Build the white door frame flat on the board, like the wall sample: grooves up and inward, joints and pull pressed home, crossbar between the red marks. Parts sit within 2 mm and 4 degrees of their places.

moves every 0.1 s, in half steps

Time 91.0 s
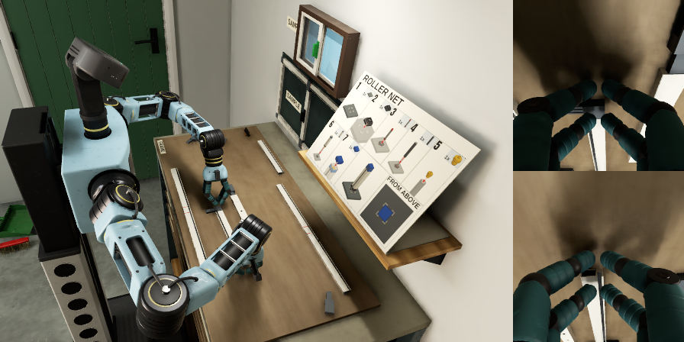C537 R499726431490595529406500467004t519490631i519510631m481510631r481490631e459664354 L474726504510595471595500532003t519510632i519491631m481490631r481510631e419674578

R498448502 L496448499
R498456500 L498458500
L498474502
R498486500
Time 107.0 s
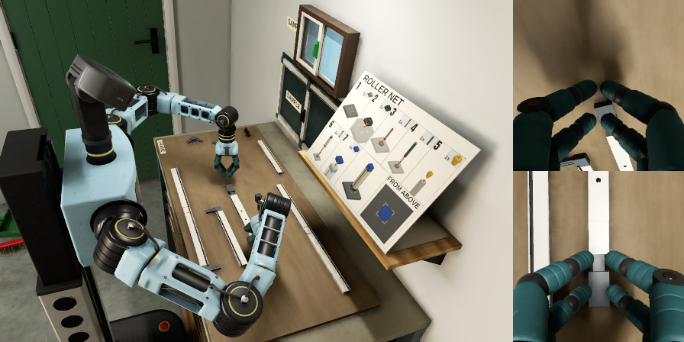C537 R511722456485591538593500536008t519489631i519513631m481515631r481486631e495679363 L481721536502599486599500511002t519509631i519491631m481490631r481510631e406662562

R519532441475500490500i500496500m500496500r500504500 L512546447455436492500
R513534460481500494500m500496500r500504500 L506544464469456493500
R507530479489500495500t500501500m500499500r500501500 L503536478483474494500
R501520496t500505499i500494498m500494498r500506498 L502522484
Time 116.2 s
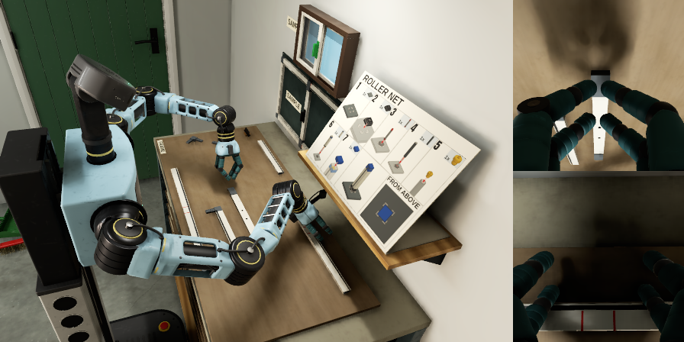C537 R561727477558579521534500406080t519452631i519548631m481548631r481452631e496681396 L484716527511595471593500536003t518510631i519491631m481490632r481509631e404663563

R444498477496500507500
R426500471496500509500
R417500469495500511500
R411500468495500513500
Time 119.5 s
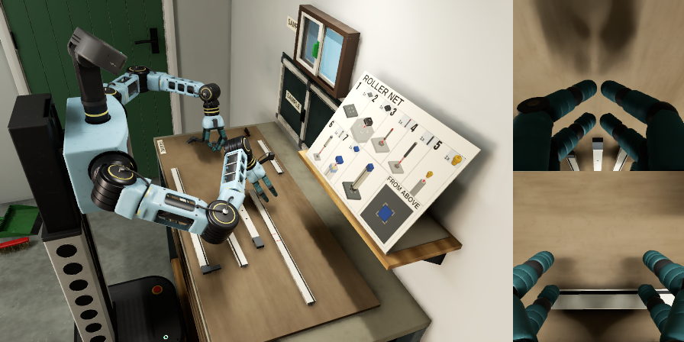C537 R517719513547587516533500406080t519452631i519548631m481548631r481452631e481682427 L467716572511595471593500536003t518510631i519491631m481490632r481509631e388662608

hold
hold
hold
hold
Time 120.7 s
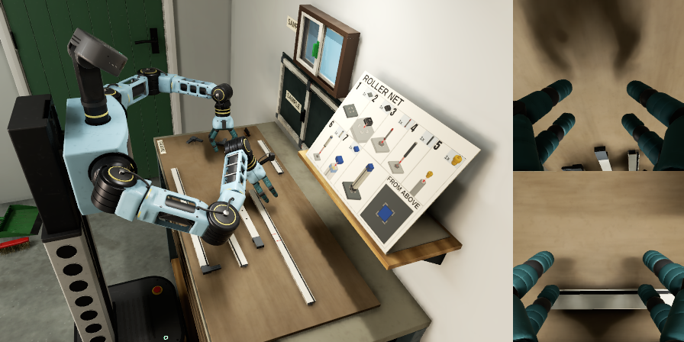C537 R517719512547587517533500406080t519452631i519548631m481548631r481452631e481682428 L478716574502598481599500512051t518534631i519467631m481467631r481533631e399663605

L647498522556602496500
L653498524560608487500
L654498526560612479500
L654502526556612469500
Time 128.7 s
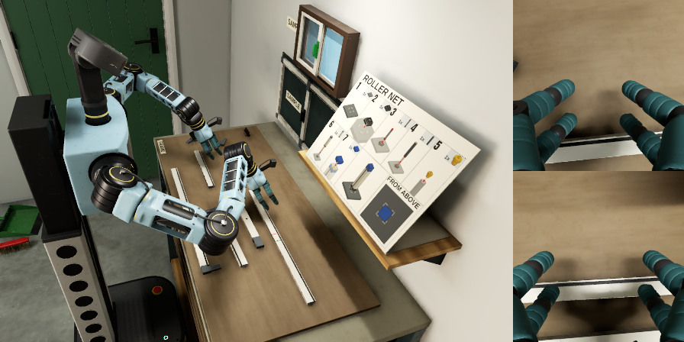C537 R518717499548587514527500404080t519452631i519548631m481548631r481452631e480681417 L468719574543590509520500402040t518528631i519471631m481471631r481529631e379660608

R500484332500526502500 L538504668498546516500t500495499i500508498m500508498r500492498
R502484326499528504500 L535502657501544515500t500498500i500503500m500503500r500498500
R502482324497528503500 L526498625502536511500t500495499i500507498m500507498r500493499
R503482322497528503500 L519496588503526507500t500501501i500498501m500498501r500501501
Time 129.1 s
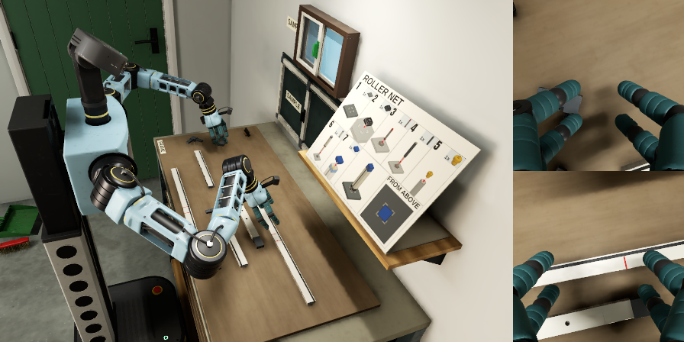C537 R519715473548587507513501401080t519452631i519548631m481548631r481452631e474678395 L473720598536593498497500400032t518524631i519476630m481476630r481524630e377659608

R501482322497528503500 L510496549501516504500
R500484324498528502500 L503498523502508502500
R500484334500526502500 L501498506i500498500
R500484351500524502500 Lr500501500
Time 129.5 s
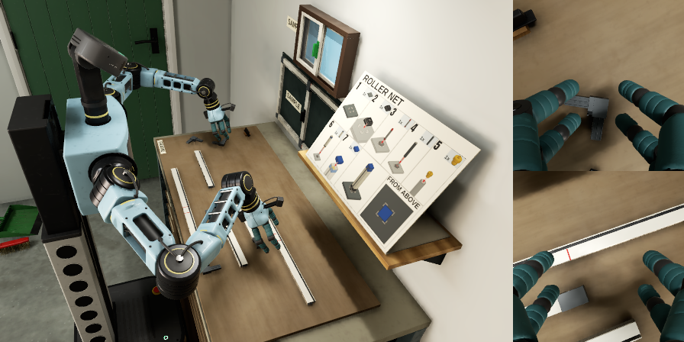C537 R519713446548588500499501400080t519452631i519548631m481548631r481452631e461669377 L474720605534594496490500401035t518526631i519474631m481474631r481525631e379659608

R499488383500518502500
R500490418498514502500
R498494452
hold
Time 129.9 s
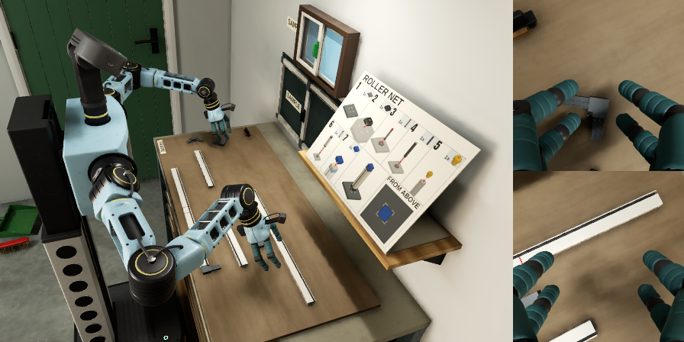C537 R519711431547588496490500400080t519452631i519548631m481548631r481452631e452661369 L474720605534594496490500401036t518526631i519474631m481474631r481526631e379659608

hold
hold
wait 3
R500500502
hold
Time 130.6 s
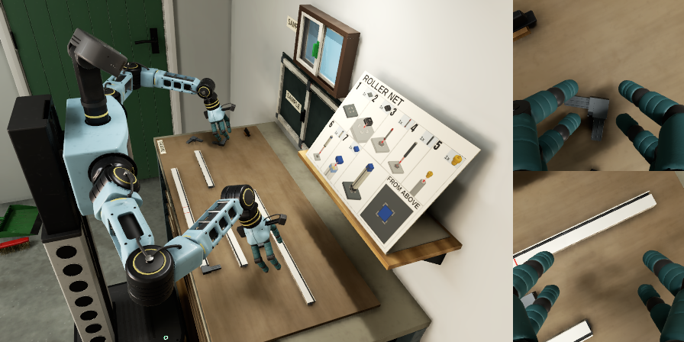C537 R519711430547588495490500401080t519452631i519548631m481548631r481452631e451661369 L474720605534594496490500401036t518526631i519474631m481474631r481526631e379659608

hold
hold
hold
L494510501
L492524500
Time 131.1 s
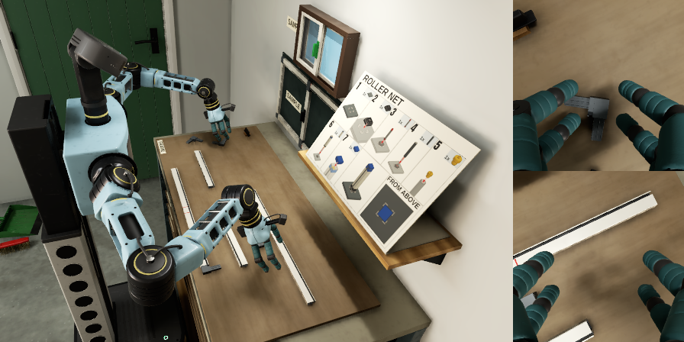C537 R520711430547588495490500401080t519452631i519548631m481548631r481452631e452661369 L474720605534594496490500401036t518526631i519474631m481474631r481526631e379659608

L490534500
L492538500
L494536501
L496530499
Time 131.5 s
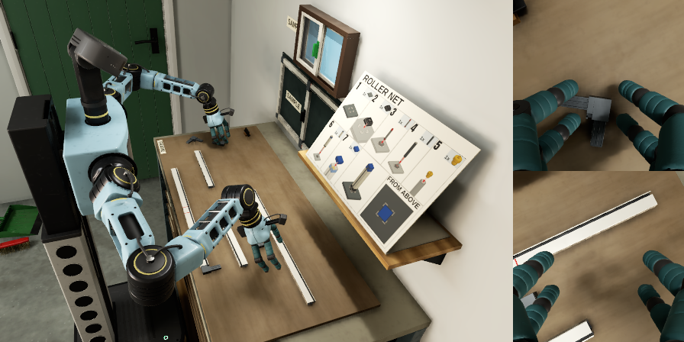C537 R520711430547588495490500401080t519452631i519548631m481548631r481452631e452661369 L473726605534594496490500401036t518526631i519474631m481474631r481526631e379660608

L500522498e510500500
L502512498e510496500
L504504499
hold
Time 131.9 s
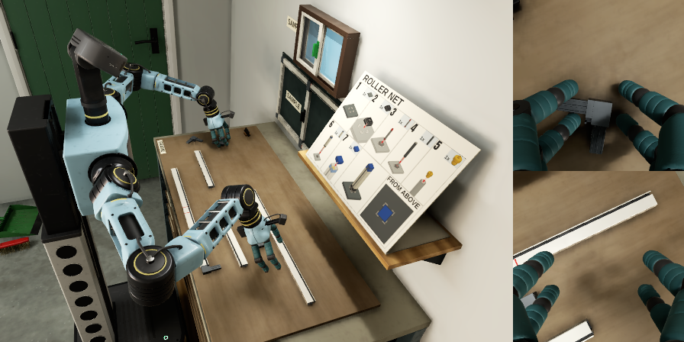C537 R520711430547588495490500401080t519452631i519548631m481548631r481452631e452661369 L474728605534594497490500401036t518526631i519474631m481474631r481526631e380660608

hold
hold
hold
Lt500488500i500512500m500512500r500488500
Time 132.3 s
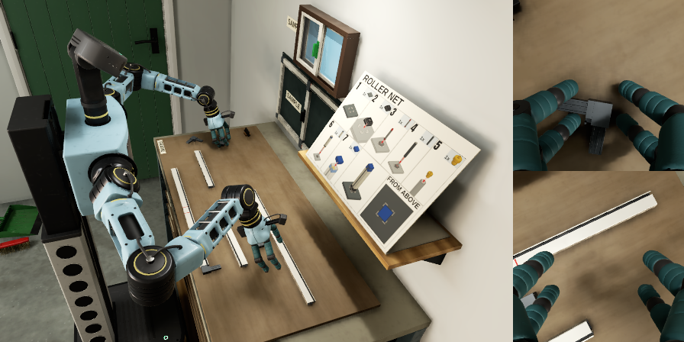C537 R520711430547588495490500401080t519452631i519548631m481548631r481452631e452661369 L474728605534594497490500401036t518526631i519474631m481474631r481526631e380660608

L500502498
L500502498t500498499i500503500m500503499r500497500
Lt500497498i500505498m500508497r500494498
Lt500494497i500509496m500513495r500489495
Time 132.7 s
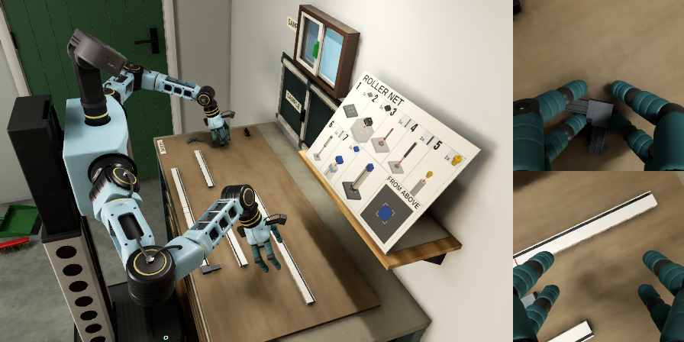C537 R520711430547588495490500401080t519452631i519548631m481548631r481452631e452661369 L474728605534594497490500401017t518517630i519483630m481480631r481519631e381660608

Lt500491497i500511496m500515495r500487495
hold
hold
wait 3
L498490500
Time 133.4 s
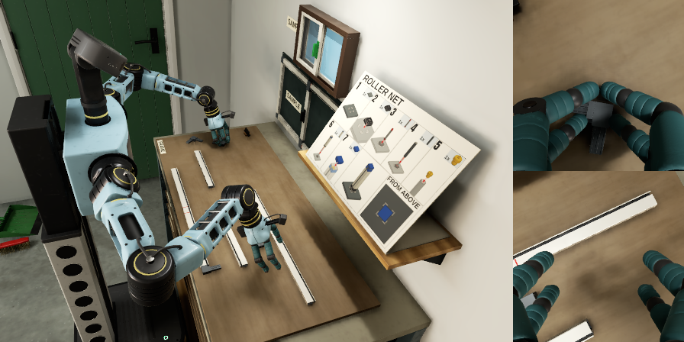C537 R520711430547588495490500401080t519452631i519548631m481548631r481452631e452661369 L474728605534594497490500401000t518509628i519493627m481481631r481518631e381660608

L498476498
L499454494500502500500
L498440481500508500500
L496444452500518500500
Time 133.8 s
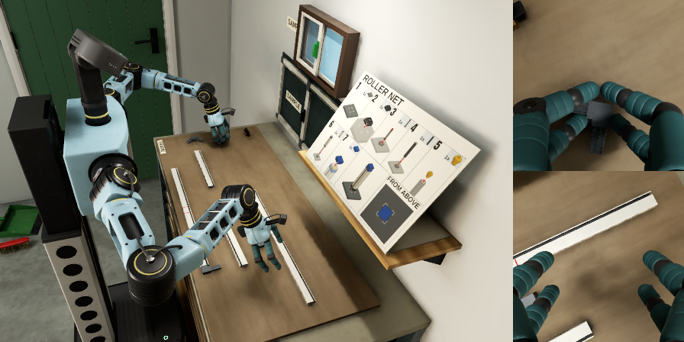C537 R520711430547588495490500401080t519452631i519548631m481548631r481452631e452661369 L474723604534594496489500401000t518509628i519493627m481481631r481518631e380659608

L494458417500532500500
L492476377500546500500t500501500
L493486349500558500500
L491492328500566500500
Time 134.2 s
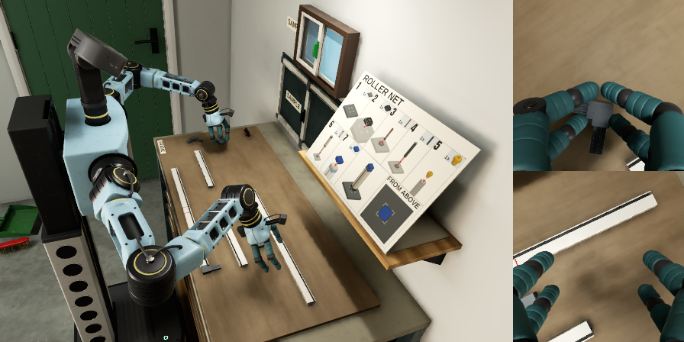C537 R520711430547588495490500401080t519452631i519548631m481548631r481452631e452661369 L474718588533594490469501405001t518510628i519493627m481481631r481518631e381659608

L491494320500570500500
L489494317498572500500e572498489
L490494315498572502500
L490492315498572502500
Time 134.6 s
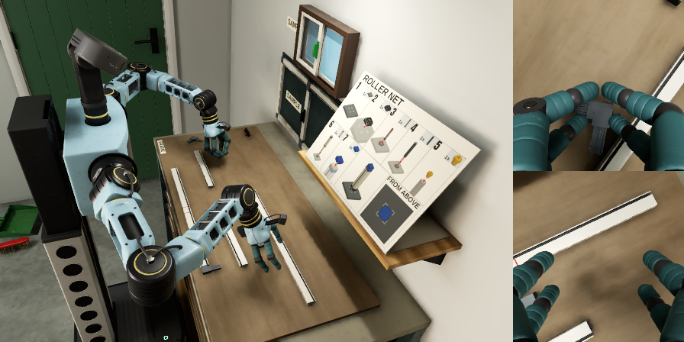C537 R520711430547588495490500401080t519452631i519548631m481548631r481452631e452661369 L473717560527594479436501423001t518510628i519493627m481481631r481518631e391659607

L490494315498572502500
L490494315498572500500
L491496320498570500500e621502443
L491500338498562500500
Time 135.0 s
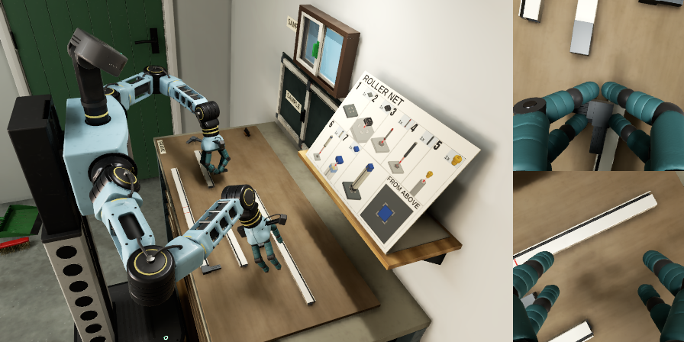C537 R520711430547588495490500401080t519452631i519548631m481548631r481452631e452661369 L472716532516594471412500452001t518510628i519493627m481481631r481518631e408659601

L492508363498552500500
L493520404498536500500
L495530441498524500500
L496540472
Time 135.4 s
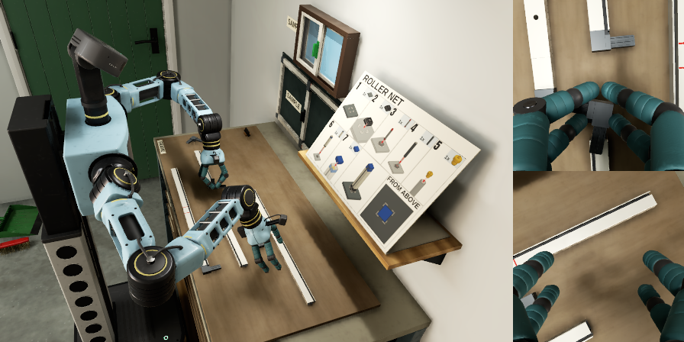C537 R520711430547588495490500401080t519452631i519548631m481548631r481452631e452661369 L471719514509594468403500474001t518510628i519493627m481481631r481518631e421660593

L496544489
L497544497
L498540500
L498532500
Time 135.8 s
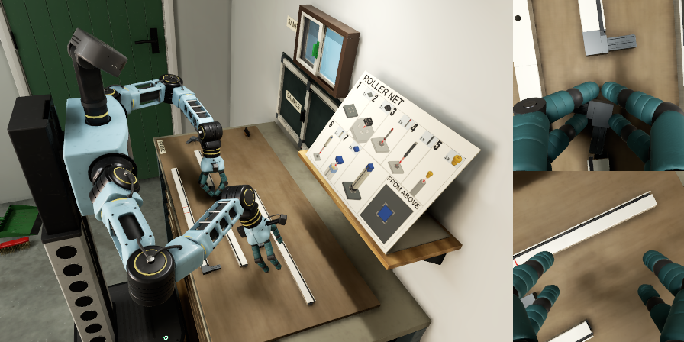C537 R520711430547588495490500401080t519452631i519548631m481548631r481452631e452661369 L471726512508594467403500477001t518510628i519493627m481481631r481518631e422664592

L498522502
L498512502
L498506502
hold
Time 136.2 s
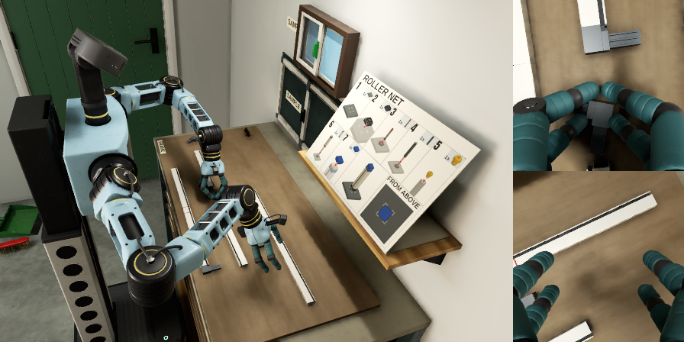C537 R520711430547588495490500401080t519452631i519548631m481548631r481452631e452661369 L471728512508594467403500477001t518510628i519493627m481481631r481518631e422665592

hold
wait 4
L494502509
L493502515
L492502519
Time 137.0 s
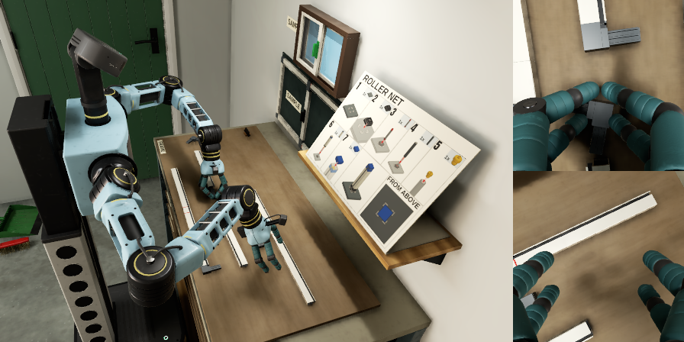C537 R520711430547588495490500401080t519452631i519548631m481548631r481452631e452661369 L471728513508594467403500477001t518510628i519493627m481481631r481518631e421665592

L492502519
L489502512
L487502505
L485502501
